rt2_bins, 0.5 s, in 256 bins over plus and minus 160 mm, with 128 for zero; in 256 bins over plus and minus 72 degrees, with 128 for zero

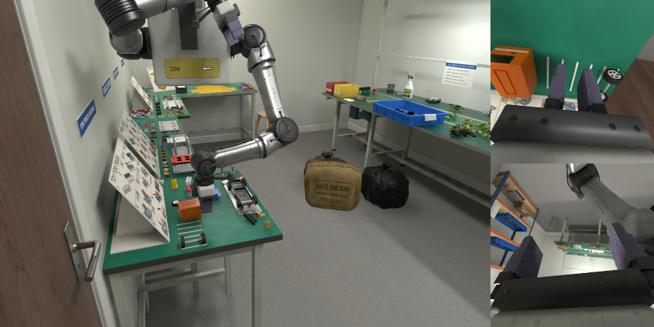R 207 166 647, 16 43 -89, -95 -16 -25, 94. L 366 47 85, -1 0 -100, 97 24 -1, 19. Base. Camera 1332 155 674, -92 3 -40, 4 100 -1

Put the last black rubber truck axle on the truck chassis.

0 128 128 128 128 128 128 0 197 100 117 128 128 129 203 128 128 128
